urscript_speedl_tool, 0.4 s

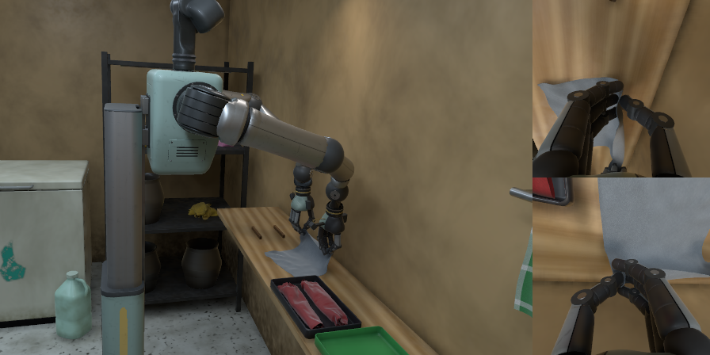R 263 603 1512, 1 98 20, -53 -17 83, 0, tips 0 -5 144, 23 -4 144, 0 10 149, -23 0 144. L 183 605 1712, 7 100 2, 93 -8 37, 0, tips 0 6 143, 23 -6 144, 0 -11 147, -23 -7 145. Base. Camera 691, 1 23 97, 100 -6 0

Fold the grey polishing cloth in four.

speedl(in_tool([0.001, 0.001, -0.006, -0.10, 0.03, 0.69]), a=5) # right
rq_move(255) # right
set_thumb([0.000, 0.000, 0.000]) # right
set_index([0.000, 0.000, 0.000]) # right
set_middle([0.000, 0.000, 0.000]) # right
set_ring([0.000, 0.000, 0.000]) # right
speedl(in_tool([-0.001, -0.010, -0.007, 0.03, 0.00, -0.04]), a=5) # left
rq_move(255) # left
set_thumb([0.000, 0.000, 0.000]) # left
set_index([0.000, 0.000, 0.000]) # left
set_middle([0.000, 0.000, 0.000]) # left
set_ring([0.000, 0.000, 0.000]) # left
set_base([0.000, 0.000, 0.000])
